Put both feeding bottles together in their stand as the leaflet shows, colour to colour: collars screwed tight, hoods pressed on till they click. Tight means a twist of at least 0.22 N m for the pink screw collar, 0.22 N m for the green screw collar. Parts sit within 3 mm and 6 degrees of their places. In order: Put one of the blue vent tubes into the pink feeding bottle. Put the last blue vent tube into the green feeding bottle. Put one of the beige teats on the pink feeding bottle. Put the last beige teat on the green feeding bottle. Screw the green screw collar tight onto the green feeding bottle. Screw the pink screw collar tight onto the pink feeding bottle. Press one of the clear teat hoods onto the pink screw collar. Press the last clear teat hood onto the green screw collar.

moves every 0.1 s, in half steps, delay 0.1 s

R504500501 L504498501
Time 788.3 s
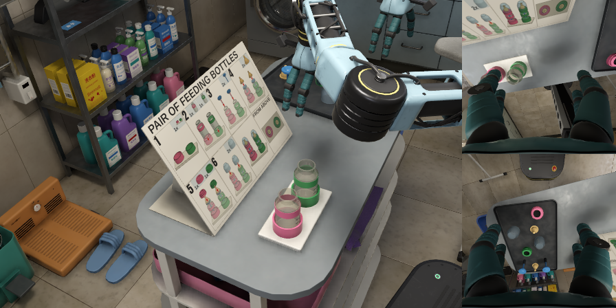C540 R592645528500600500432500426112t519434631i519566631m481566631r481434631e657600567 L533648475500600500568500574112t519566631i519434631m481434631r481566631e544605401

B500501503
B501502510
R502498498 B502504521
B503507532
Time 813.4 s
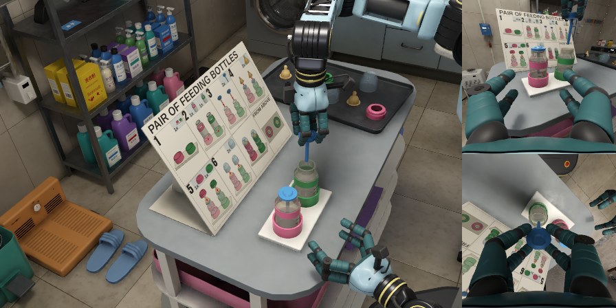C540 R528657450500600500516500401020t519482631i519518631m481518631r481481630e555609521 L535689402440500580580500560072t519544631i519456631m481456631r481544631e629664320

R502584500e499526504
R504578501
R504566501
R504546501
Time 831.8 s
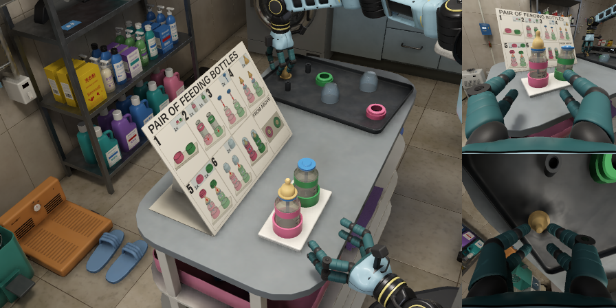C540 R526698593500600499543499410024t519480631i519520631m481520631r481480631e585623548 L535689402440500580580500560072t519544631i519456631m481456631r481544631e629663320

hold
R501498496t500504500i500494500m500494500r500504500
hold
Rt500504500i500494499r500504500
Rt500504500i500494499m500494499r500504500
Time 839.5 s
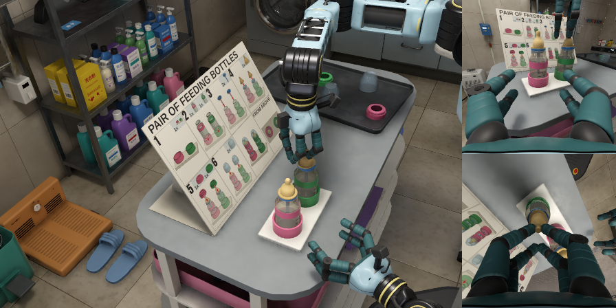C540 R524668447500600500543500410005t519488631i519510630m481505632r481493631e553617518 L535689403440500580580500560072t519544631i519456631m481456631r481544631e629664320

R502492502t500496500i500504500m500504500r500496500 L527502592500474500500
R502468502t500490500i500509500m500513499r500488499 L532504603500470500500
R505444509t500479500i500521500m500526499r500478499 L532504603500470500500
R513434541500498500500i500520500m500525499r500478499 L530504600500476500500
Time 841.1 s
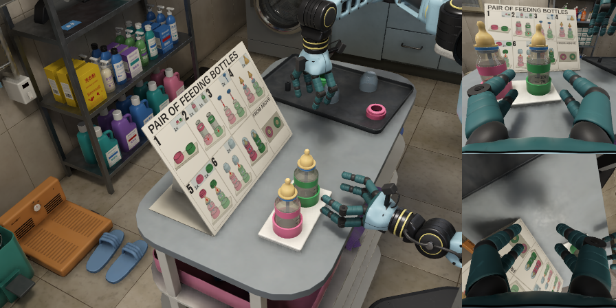C540 R539669506500600499552500415052t519466631i519534631m481535631r481466631e599616553 L544691437422500562562500578072t519544631i519456631m481456631r481544631e647683356

R541536641502494500500
R541536643502494500500
R539536642502492500500
R539536642502492500500e566498493
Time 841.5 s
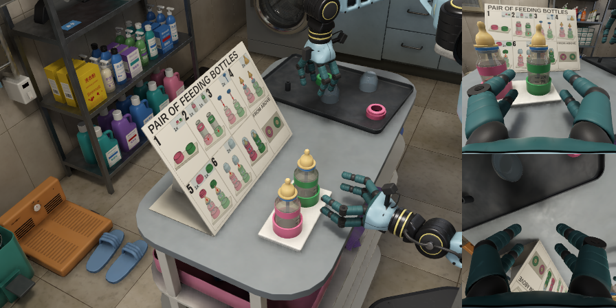C540 R546675530500600499556500417052t519466631i519534631m481535631r481466631e618616555 L544691437422500562562500578072t519544631i519456631m481456631r481544631e647683356

R539536642502492500500e550500492
R541536643502494500500e542504493
R539536642504494501500
R540536638504492501500
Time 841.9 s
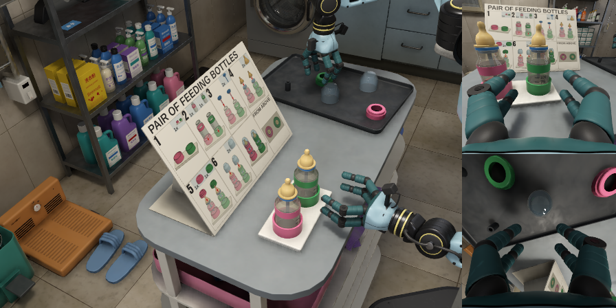C540 R552681554500600499559499420052t519466631i519534631m481535631r481466631e628615553 L544691437422500562562500578072t519544631i519456631m481456631r481544631e647683356

R537534630
R529534606502494500500
R521532579
R513524545
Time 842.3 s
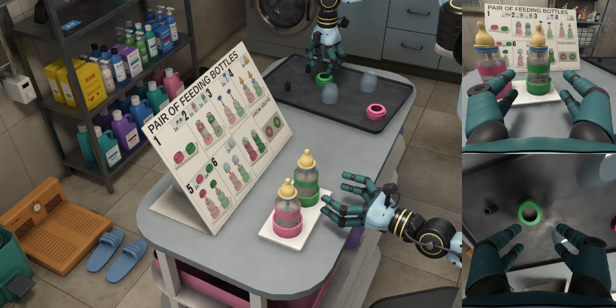C540 R559687576500600499562499422052t519466631i519534631m481535631r481466631e630615553 L544691437422500562562500578072t519544631i519456631m481456631r481544631e647683356

hold
hold
hold
R500498498502500500500
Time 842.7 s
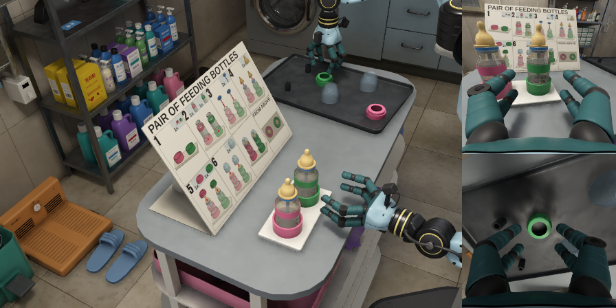C540 R560691582500600499563500422052t519466631i519534631m481535631r481466631e629616553 L544691437422500562562500578072t519544631i519456631m481456631r481544631e647683356

hold
R500512498 L493500507
R500534498 L475500518
R500552498 L454500535
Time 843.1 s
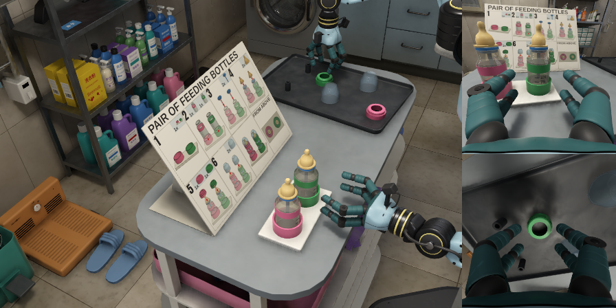C540 R560691582500600500563500422052t519466631i519534631m481535631r481466631e629616553 L544691438422500562562500578072t519544631i519456631m481456631r481544631e647683356

R500558498 L437500548498500500500
R500550498e483512503 L433500552e450510530
R500536498e486512502 L442500543
R502520498 L461498530
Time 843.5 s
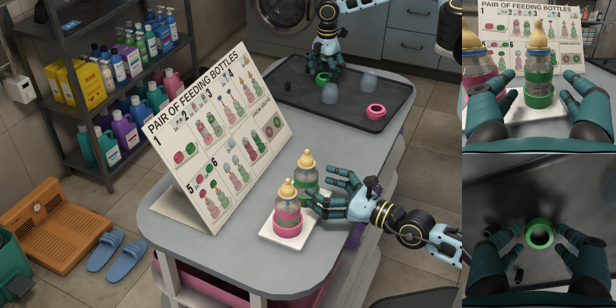C540 R560700582500600500563500422052t519466631i519534631m481535631r481466631e626617554 L535691445422500562562500578072t519544631i519456631m481456631r481544631e638685363

R503508496 L479498515500500500500
R503502496 L493498505
hold
hold
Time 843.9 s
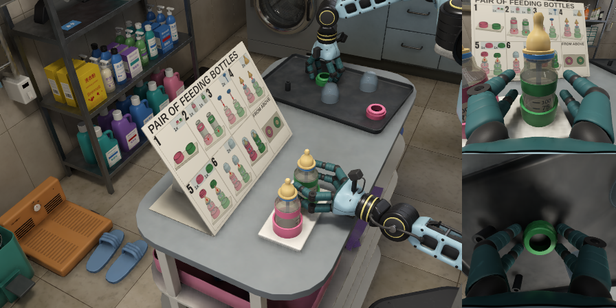C540 R560703582500600500563500422052t519466631i519534631m481535631r481466631e625617554 L530691449422500562562500578072t519544631i519456631m481456631r481544631e632686366

hold
hold
hold
R503496496
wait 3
Rt500506500i500494500m500494500r500506500 Lt500494500i500505500m500505500r500495500
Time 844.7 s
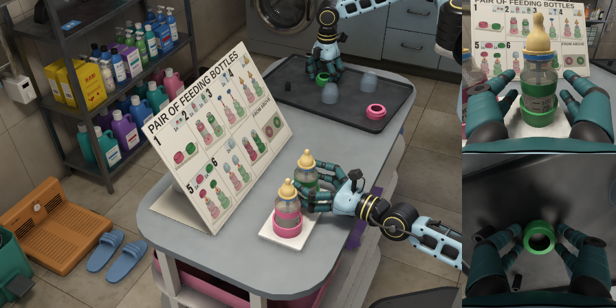C540 R560703582500600500563500422052t519466631i519534631m481535631r481466631e625617554 L530691449422500562562500578072t519544631i519456631m481456631r481544631e632686367

Rt500512500i500488500m500488500r500512500 Lt500488500i500511500m500511500r500489500
Rt500512500i500488500m500488500r500512500 Lt500488500i500511500m500511500r500489500
Rt500505500r500512500 Lt500490500i500511500m500511500r500489500
Rt500507498i500488497m500488497r500512497 Lt500497499i500505499m500505499r500495499
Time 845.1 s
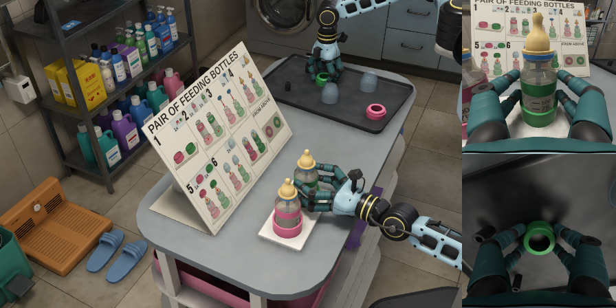C540 R560703582500600500563500422039t519473632i519528632m481529632r481472632e625617554 L530691449422500562562500578052t519534631i519465632m481465631r481535631e632686367

Rt500515494i500476491m500475491r500523491 Lt500489498i500517497m500517497r500485497
Rt500522491i500466485m500466485r500532485 Lt500481495i500529492m500529492r500473492
Ri500468486m500467486r500532486 Lt500478494i500533489m500533489r500468490
Rt499520493m500468487
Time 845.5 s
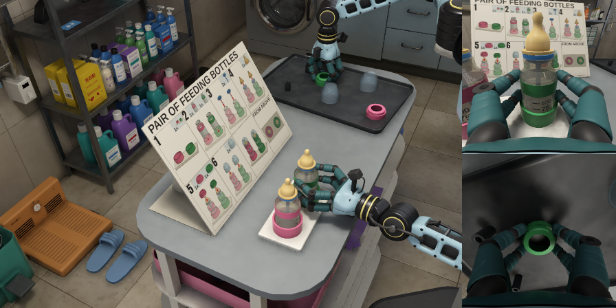C540 R560703582500600500563500422036t519475630i519527631m481527631r481474631e625617554 L530691449422500562562500578049t519532631i519467631m481467631r481532631e632686367

hold
hold
R502466498
R501434492500498500500
R495406467500488500500
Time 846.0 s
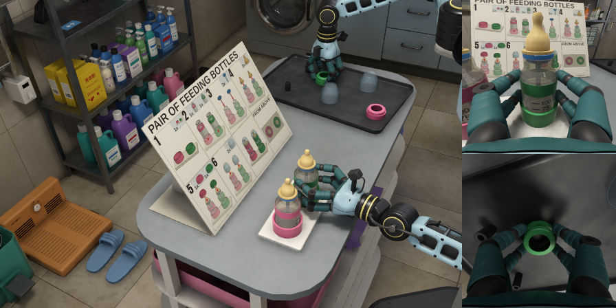C540 R560701582500600500563500422036t519475630i519527631m481527631r481474631e626617554 L529691449422500562562500578048t519532631i519467631m481467631r481532631e632686367

R487398433500476498500
R477414395500462498500e521492495
R470436365500452498500e506500499
R466454348498446500500
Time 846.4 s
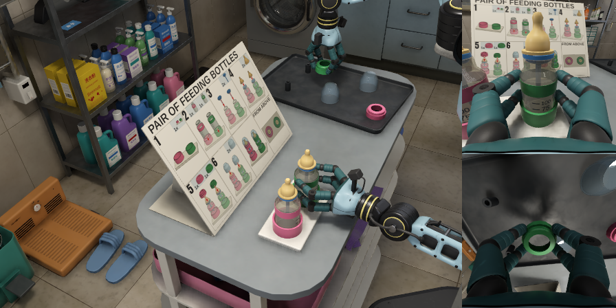C540 R557685570500600501574501432036t519475630i519527631m481527631r481474631e630615553 L530691449422500562562500578048t519532631i519467631m481467631r481532631e632686367

R465460342498444500500
R466462340498442500500
R466462338498442500500
R466462338498442500500
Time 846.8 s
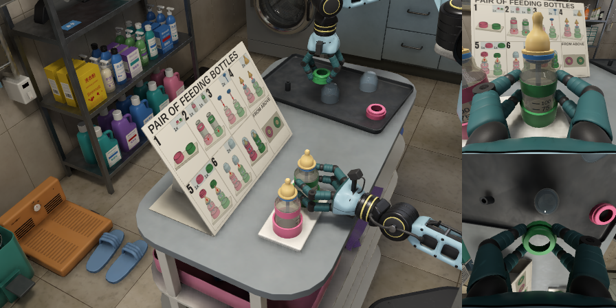C540 R551679545500600502591501460036t519475630i519527631m481527631r481474631e627615554 L530691449422500562562500578048t519532631i519467631m481467631r481532631e632686367

R466462338498442500500
R466462338498444500500
R466462338498444500500
R466462338498442500500
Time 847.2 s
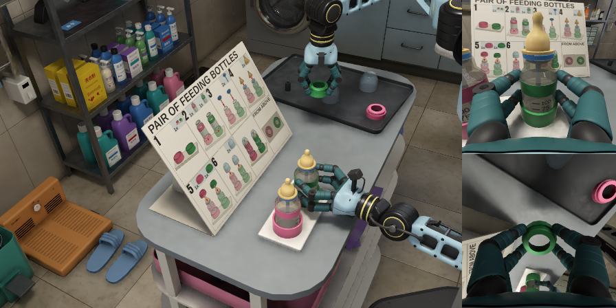C540 R544672518500600502600501491036t519475630i519527631m481527631r481474631e614615555 L530691449422500562562500578048t519532631i519467631m481467631r481532631e632686367

R466462338498442500500
R466460338498442500500e352502451 Le500500498
R468460339498442500500
R468460339498442500500
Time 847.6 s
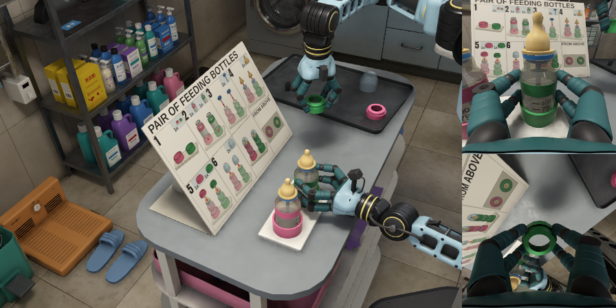C540 R538666492500600501597500524036t519475630i519527631m481527631r481474631e590617551 L530691449422500562562500578048t519532631i519467631m481467631r481532631e632686367

R468464339498444500500
R467472343498444500500
R470484351498448502500e397492390
R477492372498456502500e423492404
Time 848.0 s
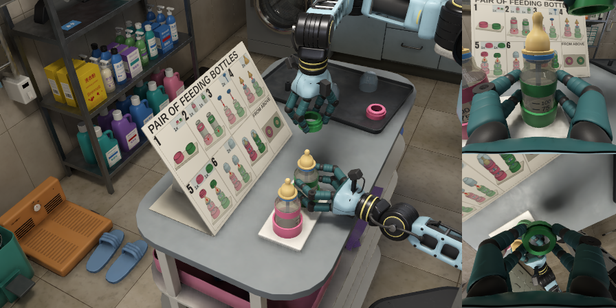C540 R532661466501600501584499554036t519475630i519527631m481527631r481474631e566615535 L529691449422500562562500578048t519532631i519467631m481467631r481532631e632686367

R482498402498466502500e446492422
R492498440498478502500
R497500469
hold
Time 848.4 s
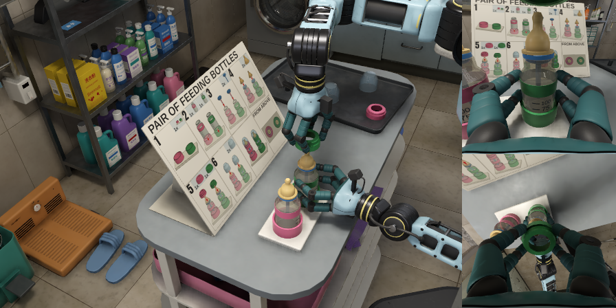C540 R528660450500600501572499569036t519475630i519527631m481527631r481474631e555614521 L529691449422500562562500578048t519532631i519467631m481467631r481532631e632686367

hold
hold
R502520498
R502542498
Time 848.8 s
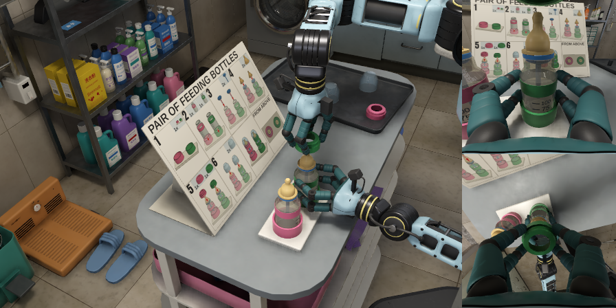C540 R528660450500600500572500570036t519475630i519527631m481527631r481474631e555614520 L530691449422500562562500578048t519532631i519467631m481467631r481532631e632686367

R502560498
R500564498
R502558498
R502548498
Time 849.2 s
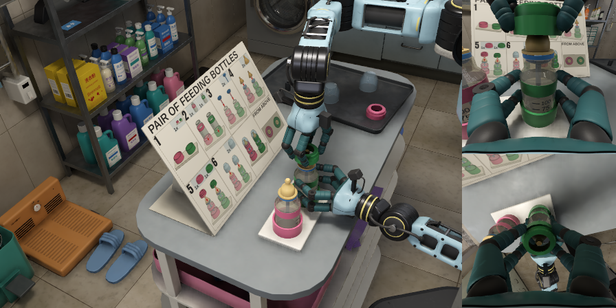C540 R528670449500600500572500570036t519475630i519527631m481527631r481474631e555618521 L529691449422500562562500578048t519532631i519467631m481467631r481532631e632686367

R502534498
R504524499
R502514500
hold
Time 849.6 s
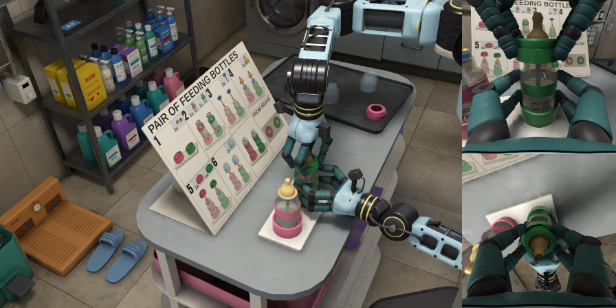C540 R528676449500600500572500570036t519475630i519527631m481527631r481474631e555621521 L530691449422500562562500578048t519532631i519467631m481467631r481532631e632686367

hold
R500500498t499519494i501468486m501468486r501531487
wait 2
R500500498500532502500
R500500498500566502500
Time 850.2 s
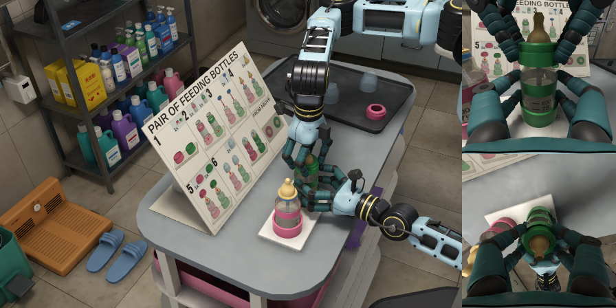C540 R528677449500600500572500569036t519475630i519527631m481527631r481474631e555621521 L529691449422500562562500578048t519532631i519467631m481467631r481532631e632686367

R500502498500604502500e500500500
R500502498500628500500
R500502498500642500500
R500502498500648500500e500504500
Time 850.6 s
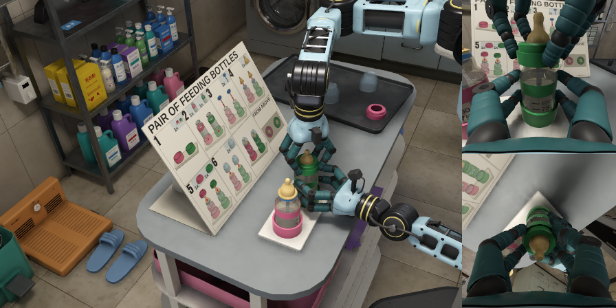C540 R528677449500600500598500517036t519475630i519527631m481527631r481474631e555621521 L529691449422500562562500578048t519532630i519467631m481467631r481532631e632685367

R500502498500650502500
R500502498500652502500
R500502498500652500500e500504500
R500502498500650500500
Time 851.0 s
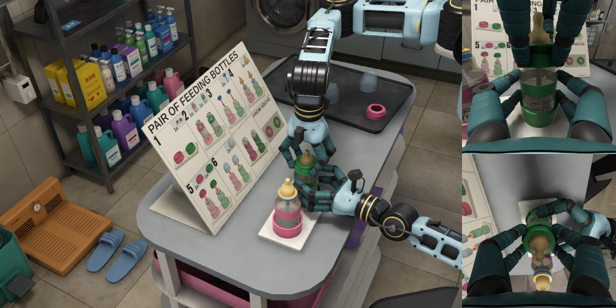C540 R528677449500600500577500436036t519475630i519527631m481527631r481474631e555622521 L529691449422500562562500578048t519531630i519467631m481467631r481532631e632685367

R500502498500650500500
R500502498500650500500e500504500
R500502498500650500500
R500502498500650500500
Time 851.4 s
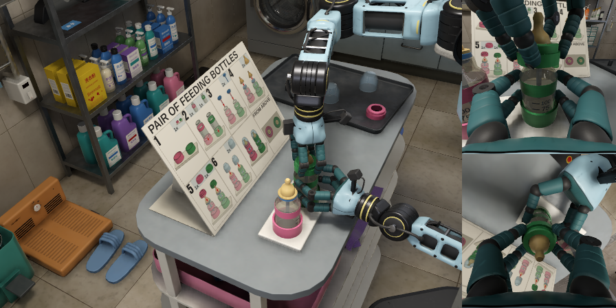C540 R528677449500600500501500400036t519474630i519526631m481527631r481474631e555623521 L529691449422500562562500578048t519531630i519467631m481467631r481532631e632685367

R500502498500652500500e500502500
R500502498500652500500
R500502500500652502500
R500502500500650502500
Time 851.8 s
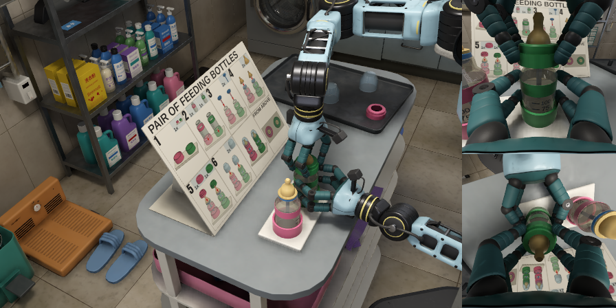C540 R528677449501600500424501435036t519474630i519526631m481527631r481474631e555623521 L529691449422500562562500578048t519532630i519467631m481467631r481532631e632686367

R500502500500650502500e502504502
R500502498498650500500
R500500498498650500500
R500500498500650500500
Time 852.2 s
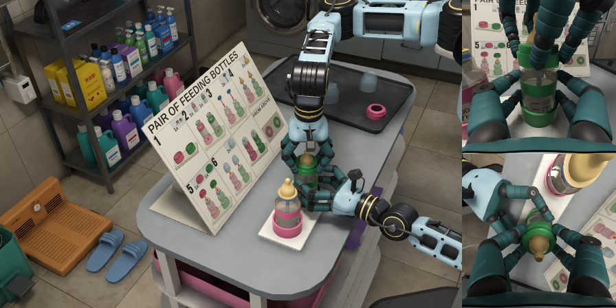C540 R528677449501600500401501516036t519474630i519526631m481527631r481473631e555624521 L529691449422500562562500578048t519532630i519467631m481467631r481532631e632686367

R500502500500652500500e502504502
R500502498500648502500
R500500498500632502500
R500500498500608502500
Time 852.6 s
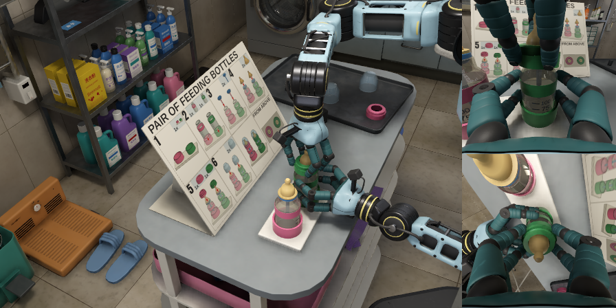C540 R528677449500600500448501586036t519474630i519526631m481527631r481473631e555625521 L529691449422500562562500578048t519532630i519467631m481467631r481532631e632686367

R500500500500570500500
hold
hold
hold
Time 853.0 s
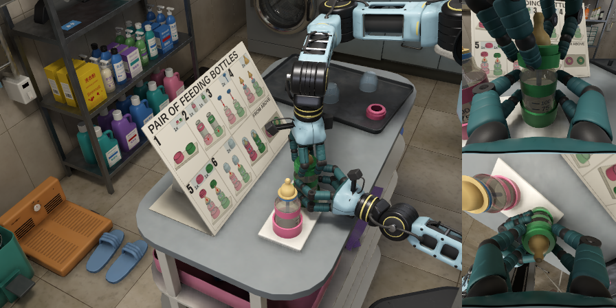C540 R528677449500600500485500599036t519474630i519526631m481527631r481473631e555626521 L529691449422500562562500578048t519532630i519467631m481467631r481532631e632686367

hold
R502500498500498502500t500515496i501476491m501475491r501525491
R502500498500488502500t500505499i500491498m500491498r500509498
R500500498500462500500t500499500i500501500m500501500r500499500
R500500498500430500500t500497500i500503500m500503500r500497500e498490500
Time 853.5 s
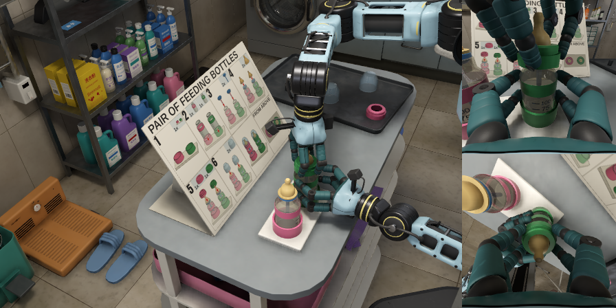C540 R528677449500600500483500599037t519474631i519527631m481527631r481473631e555626521 L529691449422500562562500578048t519532630i519467631m481467631r481532631e632686367

R500500498500396500500t500495500i500504500m500505500r500496500
R502500498500370502500t499492500i500507500m500508500r500492500
R502498500500356500500m500508500r500493500
R502498500500350500500m500503500
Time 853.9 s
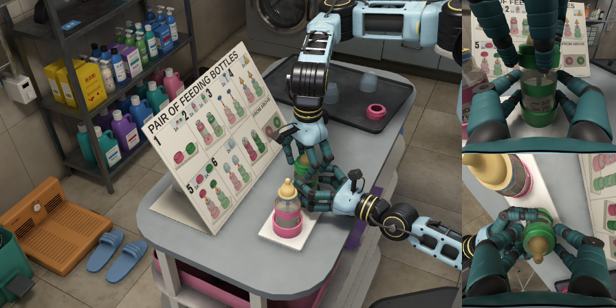C540 R528677449500600500437500577047t519468631i519531631m481533631r481468631e555625521 L529691449422500562562500578048t519532630i519467631m481467631r481532631e632686367

R502498500500348500500r500499500e498494498
R502500498500348500500
R502500498500348500500r500501500
R502498498500348500500
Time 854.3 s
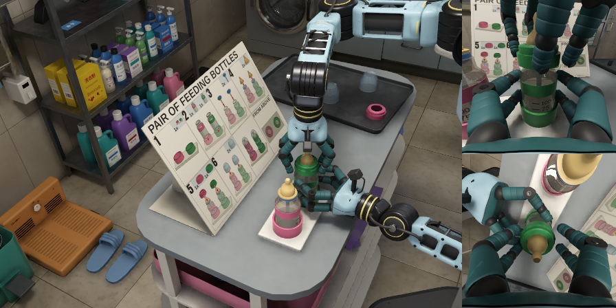C540 R528677449500600500400500500055t518464631i519535631m481536631r481464631e555624521 L530691449422500562562500578048t519532630i519467631m481467631r481532631e632686367

R502498498500348500500e500492502
R502498498500350500500
R502498498500350500500
R502498498500348500500
